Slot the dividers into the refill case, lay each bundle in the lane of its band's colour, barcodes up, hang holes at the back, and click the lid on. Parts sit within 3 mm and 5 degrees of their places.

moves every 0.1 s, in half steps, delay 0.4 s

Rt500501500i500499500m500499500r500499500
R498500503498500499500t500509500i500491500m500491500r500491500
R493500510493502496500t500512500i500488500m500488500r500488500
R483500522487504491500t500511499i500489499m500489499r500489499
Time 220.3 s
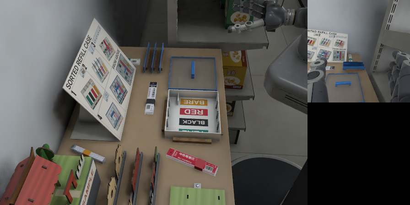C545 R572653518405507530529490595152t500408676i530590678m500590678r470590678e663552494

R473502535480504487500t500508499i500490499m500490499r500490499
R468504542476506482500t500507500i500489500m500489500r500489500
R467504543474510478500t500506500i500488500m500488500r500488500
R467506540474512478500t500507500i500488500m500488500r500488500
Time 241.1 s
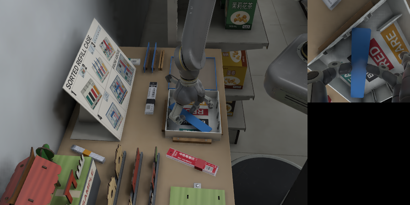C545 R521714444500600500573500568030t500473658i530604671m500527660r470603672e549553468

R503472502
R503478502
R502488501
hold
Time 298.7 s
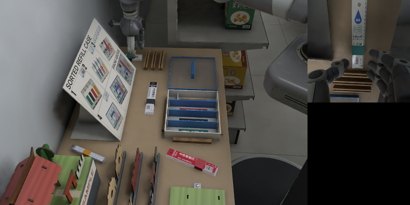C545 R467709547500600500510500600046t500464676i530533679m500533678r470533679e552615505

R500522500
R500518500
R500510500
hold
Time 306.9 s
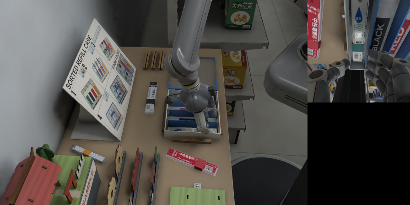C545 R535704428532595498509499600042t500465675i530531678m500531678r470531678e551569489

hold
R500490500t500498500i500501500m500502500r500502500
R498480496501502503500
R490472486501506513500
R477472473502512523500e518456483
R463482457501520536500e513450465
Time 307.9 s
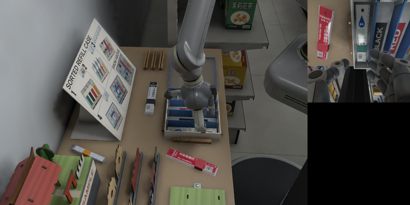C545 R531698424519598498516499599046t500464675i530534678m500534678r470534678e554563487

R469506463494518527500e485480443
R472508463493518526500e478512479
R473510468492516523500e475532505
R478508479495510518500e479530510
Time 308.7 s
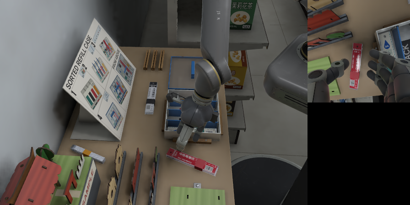C545 R515701406473596492541519589046t500464675i530534678m500534678r470534678e548554467

hold
R496508500502500494500
R491516499504500486500
R485524497506500480500
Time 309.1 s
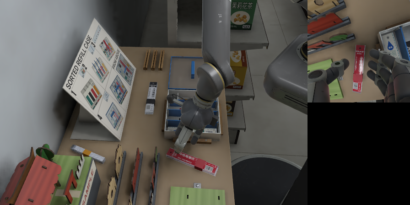C545 R514701404470595492542520588046t500464675i530534678m500534678r470534678e547556468

R479530496506502473500e470534488
R481534497507502471500e463556505
R485538497506500473500e463556498
R491536496504500479500e469548492
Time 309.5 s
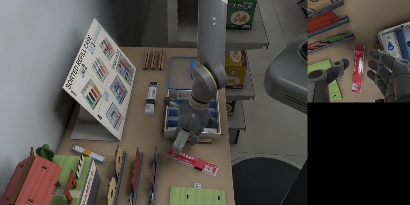C545 R513704404477597494543516589046t500464675i530534678m500534678r470534678e545556465

R495532497e477538495
R498526499501500498500
R502516501
R500508500
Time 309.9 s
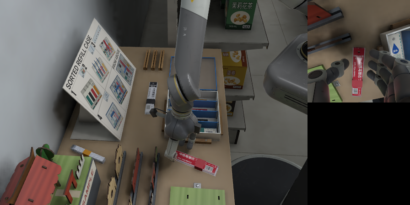C545 R509712404497600499546503589046t500464675i530534678m500534678r470534678e538566463

R500502500500500500500
hold
hold
Rt500504500i500495500m500495500r500495500
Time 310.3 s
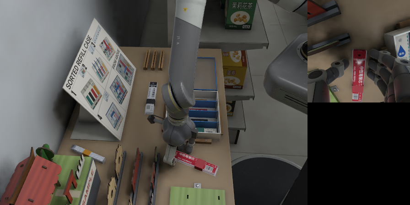C545 R509717403500600500546501589046t500464675i530534678m500534678r470534678e534572462

hold
Rt500504500i500495500m500495500r500495500
Rt500504500i500495500m500495500r500495500
Rt500504500i500495500m500495500r500495500
Rt500504500i500495500m500495500r500495500
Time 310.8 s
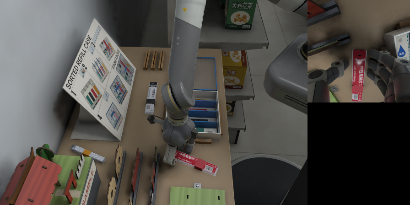C545 R509717403500600500546500589043t500465675i530532678m500532678r470532678e534572462

Rt500504500i500495500m500495500r500495500
Rt500499500i500495500m500499500r500495500
Rt500506498i500497499m500497499r500497499
Rt500515495i500494497m500493497r500494497
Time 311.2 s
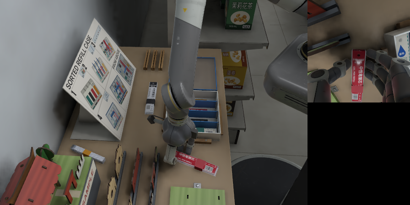C545 R509717403500600500546500589033t500470675i530526678m500526678r470527678e534572462

Rt500523491i500491496m500489496r500490496
Rt500522493i500490497
R500496500t500521493
R500488500t500520493m500489497
R505472508501498503500i500489497r500489497
R514454519500496507500
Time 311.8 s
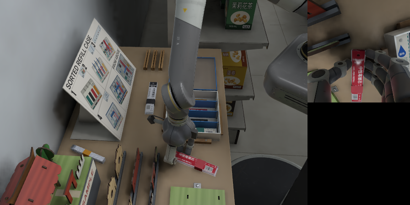C545 R509717403500600500546500589028t500472675i530523677m500524678r470524677e534572462

R529444536499492513500
R545442560500488519500e571416527
R551446580501484520500e584418535
R549452594505480515500e590428541
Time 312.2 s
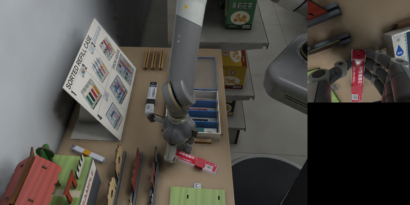C545 R509714404499600500546501589028t500472675i530524678m500524678r470524678e536569462

R538458603508480510500e590438541
R520464608509480508500
R503470606509480508500
R488478599510482511500
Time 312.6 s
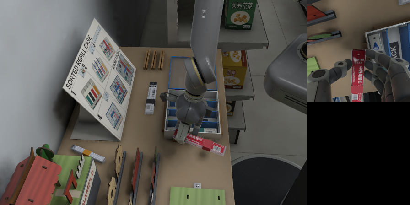C545 R517701416486599499537506593028t500472675i530524678m500524678r470524678e551552468

R481486588510484511500e545488529
R480492571508488510500
R485496550505492510500
R490500530503496507500
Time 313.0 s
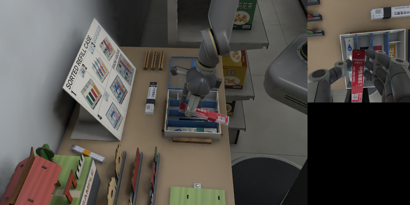C545 R522693439478597502522503598028t500472675i530524678m500524678r470524678e570540476

R493500515
R497500505502500501500
hold
R500500500
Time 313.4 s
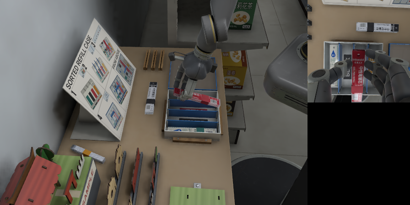C545 R518691455470595504512499599028t500472675i530524678m500524678r470524678e578539482

hold
hold
hold
R501510498
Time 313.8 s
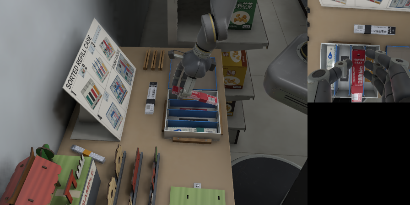C545 R517691457468595505511498599028t500472675i530524678m500524678r470524678e578540483

R501524498501500503500
R498538499
R500544500
R500542500e480552542
